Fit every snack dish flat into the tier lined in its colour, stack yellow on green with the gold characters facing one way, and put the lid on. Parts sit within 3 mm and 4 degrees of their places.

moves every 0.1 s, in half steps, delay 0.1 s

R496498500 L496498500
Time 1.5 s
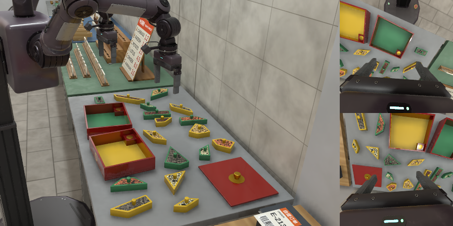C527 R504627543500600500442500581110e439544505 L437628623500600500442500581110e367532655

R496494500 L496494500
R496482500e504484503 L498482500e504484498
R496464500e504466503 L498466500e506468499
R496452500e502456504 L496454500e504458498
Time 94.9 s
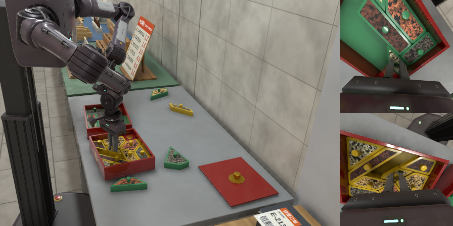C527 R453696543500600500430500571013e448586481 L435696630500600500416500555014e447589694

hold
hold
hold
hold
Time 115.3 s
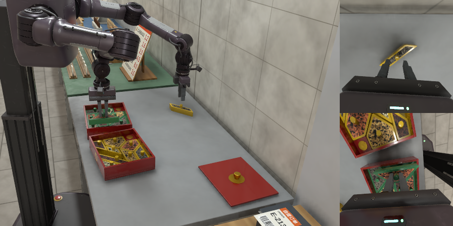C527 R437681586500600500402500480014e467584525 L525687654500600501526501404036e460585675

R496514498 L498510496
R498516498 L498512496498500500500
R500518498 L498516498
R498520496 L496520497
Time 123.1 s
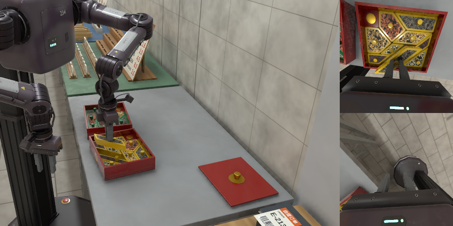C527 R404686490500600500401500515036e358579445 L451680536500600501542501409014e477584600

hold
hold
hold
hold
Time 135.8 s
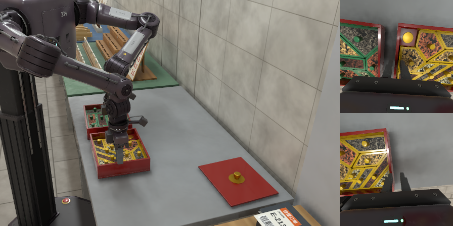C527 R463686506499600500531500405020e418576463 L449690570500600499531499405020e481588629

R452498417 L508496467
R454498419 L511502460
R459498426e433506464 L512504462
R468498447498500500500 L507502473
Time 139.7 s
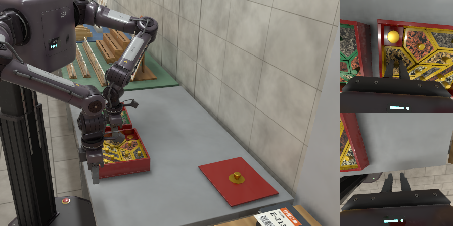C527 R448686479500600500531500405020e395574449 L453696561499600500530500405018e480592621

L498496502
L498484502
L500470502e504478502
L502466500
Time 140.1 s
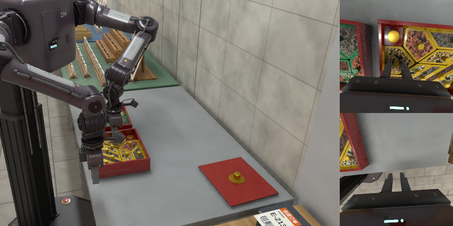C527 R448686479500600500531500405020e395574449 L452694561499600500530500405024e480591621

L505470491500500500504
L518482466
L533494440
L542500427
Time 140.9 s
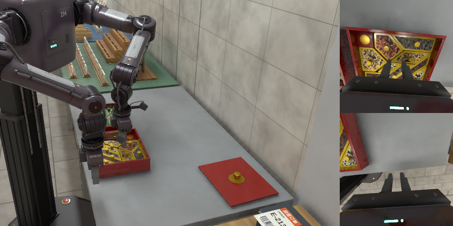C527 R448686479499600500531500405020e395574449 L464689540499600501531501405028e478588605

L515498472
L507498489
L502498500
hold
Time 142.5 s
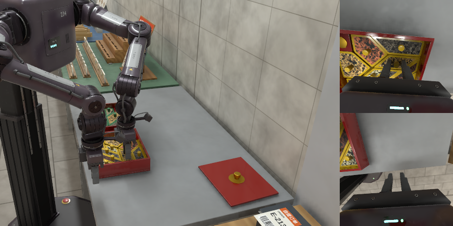C527 R448686479500600500531500405020e395574449 L468696532500600500531500405028e474592597

hold
hold
hold
hold
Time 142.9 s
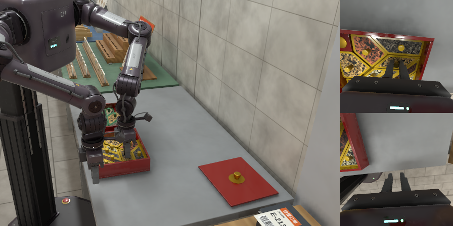C527 R448686479500600500531500405020e395574449 L468696532500600500531500405014e475592598

hold
L497498504e499494494
L495498509
L493498511
L495498511
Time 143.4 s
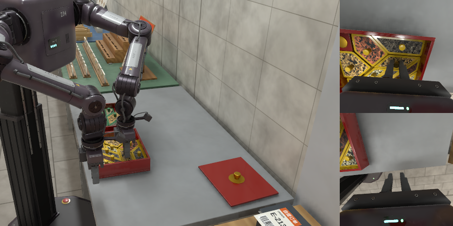C527 R448686479500600500531500405020e395574449 L468696533500600500531500405014e475591598

hold
L498498504
L500498502
L502498498
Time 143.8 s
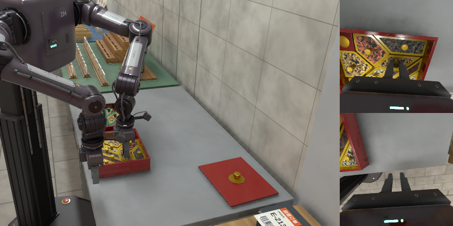C527 R448686479500600500531500405020e395574449 L467696534500600500531500405014e475591599

hold
L498498500500502500510
hold
L498498502500500500500
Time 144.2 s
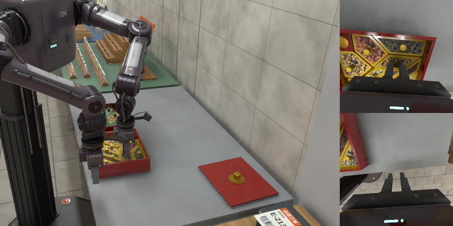C527 R448686479500600500531500405020e395574449 L468696533500600500531500405014e475591598

hold
L498496502
L498484502
L498468502
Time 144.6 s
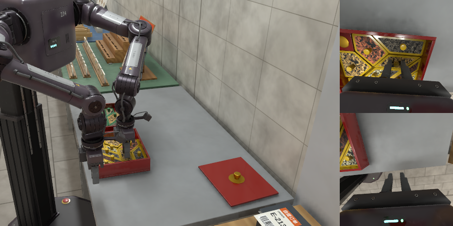C527 R448686479500600500531500405020e395574449 L468695533500600500531500405024e475591598

L496464502
L487470506500500500504
L463482512
L438494518
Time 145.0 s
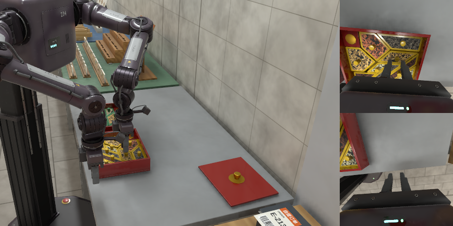C527 R448686479500600500531500405020e395574449 L466689534500600500531500405024e476588600

L426502519500498500500
L427502517
L447500514
L469500510
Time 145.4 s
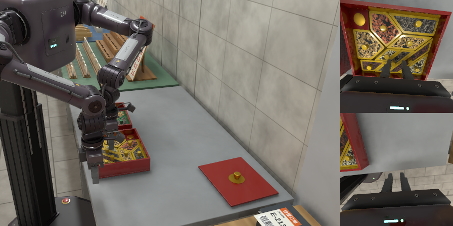C527 R448686479500600500531500405020e395574449 L451689537500600500532500405028e476590600

L487500506
hold
hold
hold
L498510502
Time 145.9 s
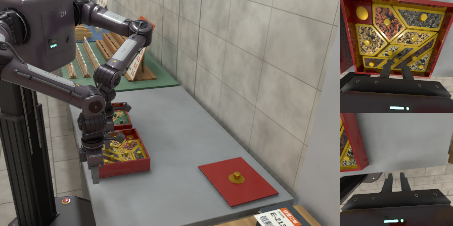C527 R448686479499600500531500405020e395574449 L448689538500600500532500405028e476591600

L498522502
L500524502
L500522502e495506491
L498518502
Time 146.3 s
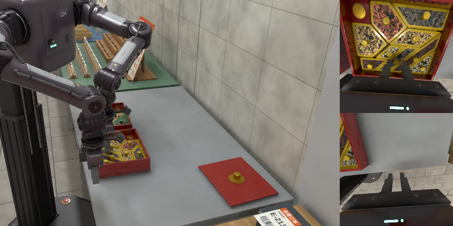C527 R448686479500600500531500405020e395574449 L448693538500600500532500405028e475593599

L498510502
L498504502500500500500
hold
hold
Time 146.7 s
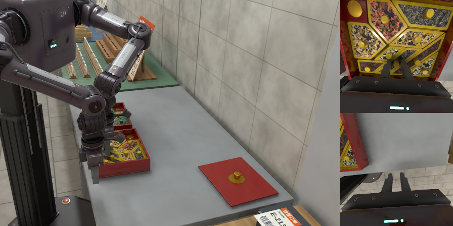C527 R448686479500600500531500405020e395574449 L448696538500600500532500405028e474593598

L498498502500500500472
hold
hold
hold
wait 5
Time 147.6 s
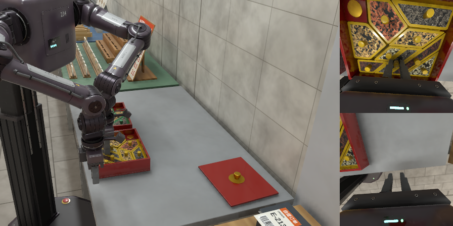C527 R448686479500600500531500405020e395574449 L448696538500600500532500405015e474593598

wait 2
L499500506
L497500508500502500500
L495500513
L495500513
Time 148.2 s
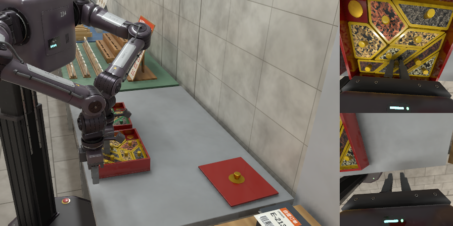C527 R448686479500600500531500405020e395574449 L448696538500600500531500405014e475593599

hold
L499500506
hold
hold
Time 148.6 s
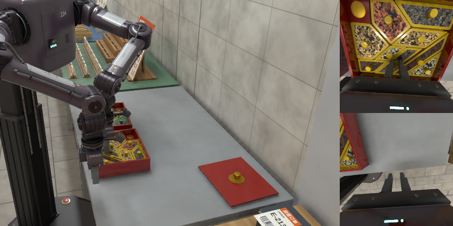C527 R448686479500600500531500405020e395574449 L447696540500600500531500405014e475593600

L500500500
L502500498
L502500496
L500500498500500500510
hold
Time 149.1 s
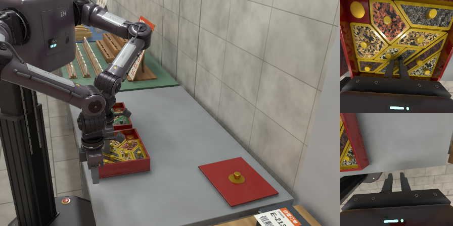C527 R448686479500600500531500405020e395574449 L448696539500600500531501405014e475593599

hold
hold
L498496502
L498482502
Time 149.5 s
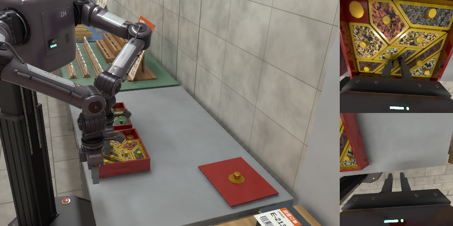C527 R448686479499600500531500405020e395574449 L448696539500600501531501405024e475594599

L500468502
L502464504
L507470509500500500504
L525482521
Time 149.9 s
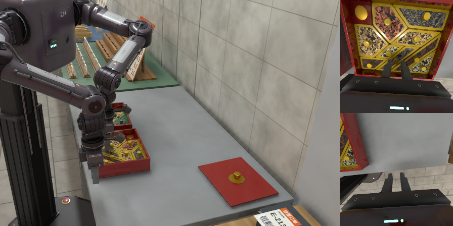C527 R448686479500600500531500405020e395574449 L448690539500600500531500405024e476591600

L544494533
L555500540
L560502543
L557500541
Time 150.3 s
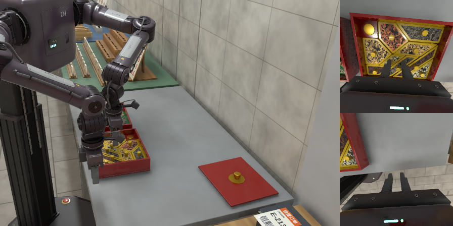C527 R448686479500600500531500405020e395574449 L457688545500600500531501405028e479588608

L551500538
L538500528
L522500517500498498500
L509498509
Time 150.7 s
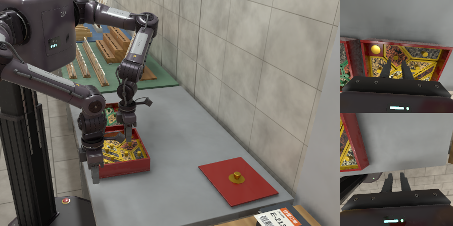C527 R448686479500600500531500405020e395574449 L468689552499600500531501405028e481586617

hold
hold
hold
L498512502
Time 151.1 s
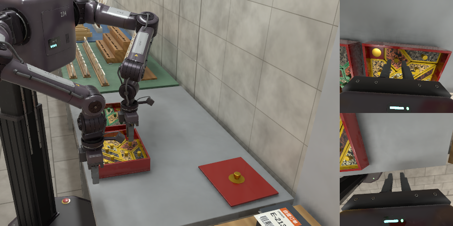C527 R448686479500600500531500405020e395574449 L469689553500600500532500405028e481586618

L496522502e497510492
L496526502e497510490
L498524500e497512492
L498518500e498512496
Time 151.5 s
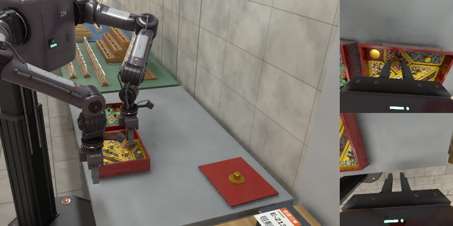C527 R448686479500600500531500405020e395574449 L469694553500600501532500405028e480587617

L498510502e500504498
L498504504498500500500
L498500502
hold
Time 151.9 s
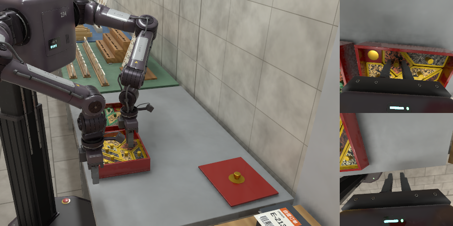C527 R448686479500600500531500405020e395574449 L469696553500600500532500405028e480589616

L498500502500500500472
hold
hold
hold
hold
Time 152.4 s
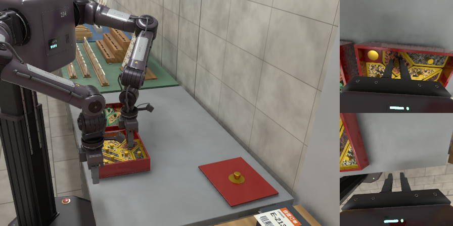C527 R448686479500600500531500405020e395574449 L469696553500600500532500405015e480589616

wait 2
L498498502
L497498504500502500500
hold
L498498504500500500510
hold
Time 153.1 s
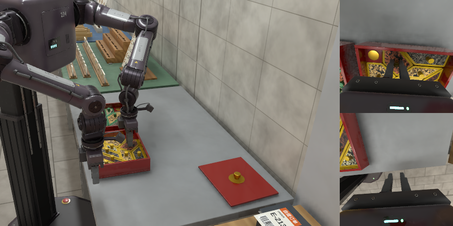C527 R448686479500600500531500405020e395574449 L469696553500600500531500405014e480589616

L498498502
hold
hold
hold
L498496502
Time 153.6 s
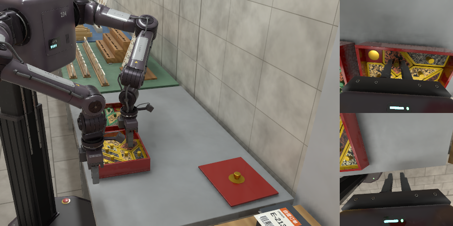C527 R448686479500600500531500405020e395574449 L469696553500600500531500405024e480589616

L498482502
L498466502
R501496508 L497454504
R506494515 L491454509500500500496
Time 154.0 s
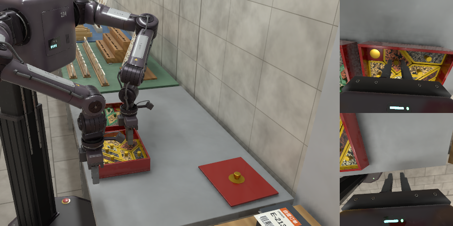C527 R448686479500600500531500405020e395574449 L469692553500600500531500405024e481587617

R516492534 L482468520
R529492557 L469486530
R539494574 L460496537
R544496583 L455498542
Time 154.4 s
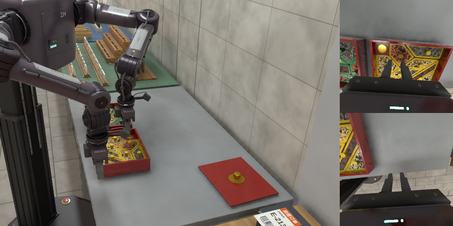C527 R452685486500600500531500405020e401575452 L465685557500600500531500405020e481584621

R545498587 L453500544
R542500586 L453500542e498502518
R539502576 L456502537e500498516
R532504563 L463504531e500502514
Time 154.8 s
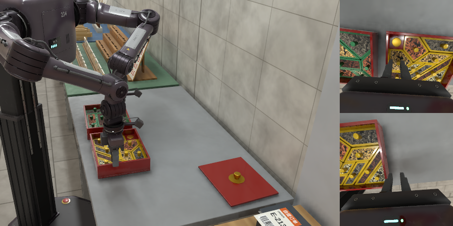C527 R462685504499600500531500405020e416577461 L455685566500600500531500405020e481585627

R521506542 L476504521e499504510
R511504523 L485502512e499506506
R503502508
hold
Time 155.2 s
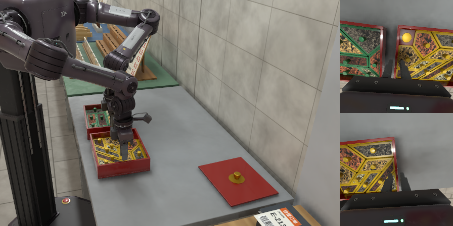C527 R468686514499600500531500405020e424579469 L450686571500600500531500405020e481585629

hold
hold
R498506500 L498506502
R498514498502500500500 L498516502
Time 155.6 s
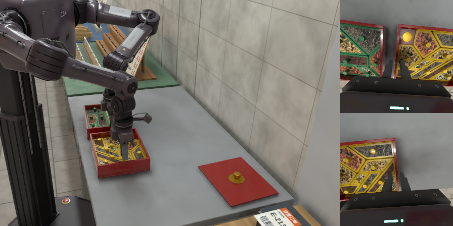C527 R468686514499600500531500405020e424580469 L449686571500600500531500405020e481585629

R498522498 L500524500500498500500
R496526500 L500526498
R496528500 L498526500
R498526500 L498526502
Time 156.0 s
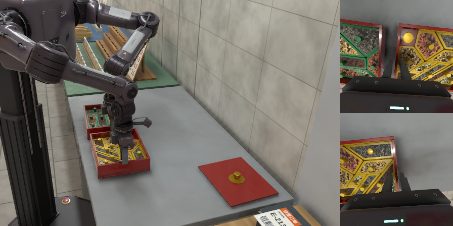C527 R468691514499600501531501405020e424582469 L449691571500600500532500405020e481588629

R498520502 L496520502
R498512502 L498512500
hold
L498500500
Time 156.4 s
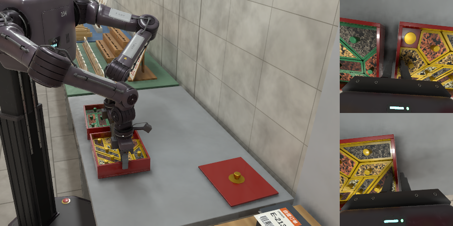C527 R468696514499600501531501405020e424585470 L449695571500600500532500405020e480591628

R498498500500500500480 L498500500500500500480
hold
hold
hold
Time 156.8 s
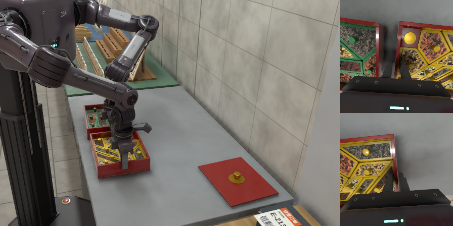C527 R468696514499600501531501405009e424585470 L449696571500600500532500405020e480591628

hold
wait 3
R498494502 L498494500
R498490502 L498490500
R498484502 L498482500
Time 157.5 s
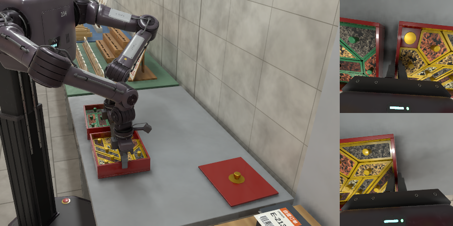C527 R468696514499600500531500405007e424585470 L449696571500600500532500405007e480591628

R498478502 L498478500
R496478500 L498480500
R498478500 L498484500
R498486502 L498486500
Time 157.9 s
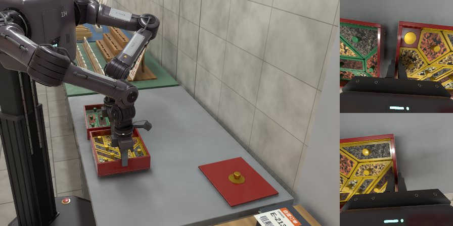C527 R468693514499600500531501405007e424583469 L449693571499600500532500405007e480590628

hold
hold
hold
hold
hold
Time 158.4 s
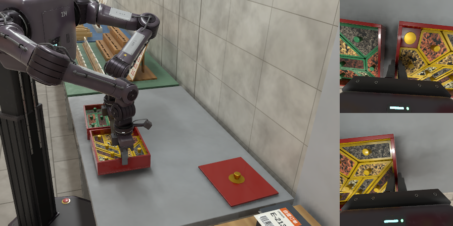C527 R468692514499600500531501405007e424583469 L449692571499600500532501405007e481589629

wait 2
R496488502 L496490500
R496482502 L496484500
R496472502e502482500 L498472500
R496462502 L498462500
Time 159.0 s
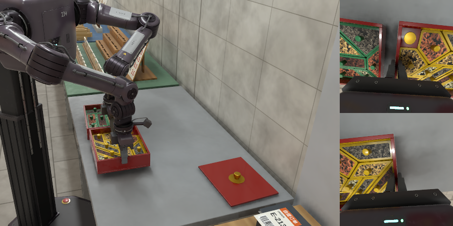C527 R467690514499600500532501405007e423582469 L449690571499600500532500405007e481589629

R498454500 L500456498
R496454502 L500456500
R494458503502502500500 L500460502500502498500
R488464503502506500500 L500466504500506498500e503478506
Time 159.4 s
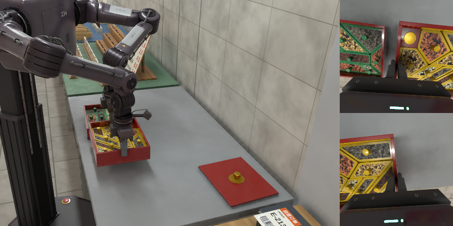C527 R467682514500600500531500405007e423577468 L449681571500600500531500405007e481584630

R474472505502514500500 L501474508500512500500e501480508
R459480507500522502500 L504482516500522500500e500480516
R439486511502532502500 L506486519500532500500e501480524
R425490515502540500500 L509490521500540498500e499484522
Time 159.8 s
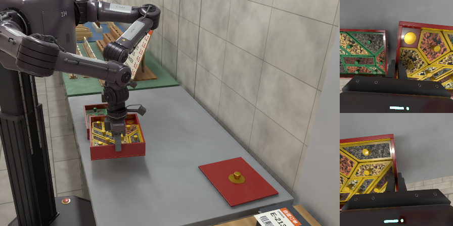C527 R461677515500600500518500402007e419575464 L450677573500600500519500402007e481580632

R418492520502542500500 L508492519500542498500e498486520
R417492526502544500500 L510492517500544500500e498484520
R417494530502544502500 L510494513500544500500e500486516
R419494534502544502500 L509496509498542500500e497484512
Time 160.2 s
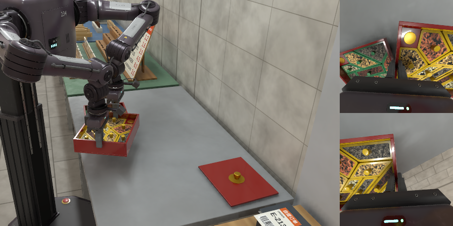C527 R443676519500600500484500401007e413577459 L453676577500600500485500401007e481577637

R420498538502544502500 L509498505498544500500
R422498540502544500500 L508498501500544498500
R425500543502542500500 L504500498500542498500
R431500545502540500500e526510519 L501500494500540498500
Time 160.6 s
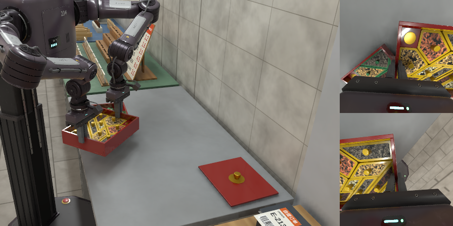C527 R426677526500600500452500412007e412582459 L455677578500600500453500412007e481574638

R440500541502534502500e535496526 L501500492498534500500
R456498535502526502500e529500523 L499500492498526500500
R471496524502516500500e514506516 L497498494498516500500
R484496514502508500500e505504507 L496496497500508498500
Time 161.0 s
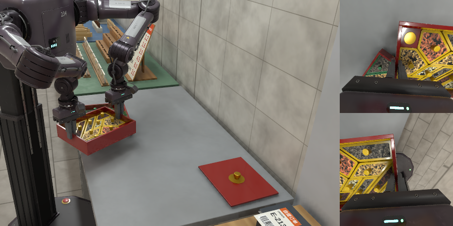C527 R415678533500600500432500426007e418583464 L456678577500600500433500426007e481574637

R493496509502504500500e500502500
Re498500498
R498496504 L498496498498500500500
hold
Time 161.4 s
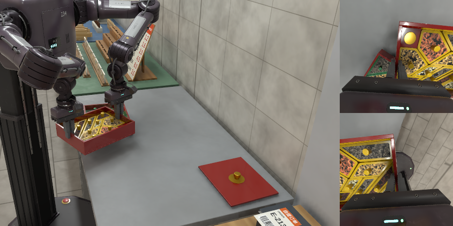C527 R414678534500600500431500428007e420585465 L455678577500600500431500428007e481574636

hold
hold
B500499505
B501497513
B502496522
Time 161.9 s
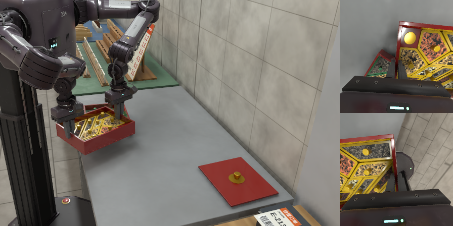C527 R414678534500600500431500428007e420585466 L456678577500600500431500427007e481574637

B503494531
B504492540
B504490548
B505489555
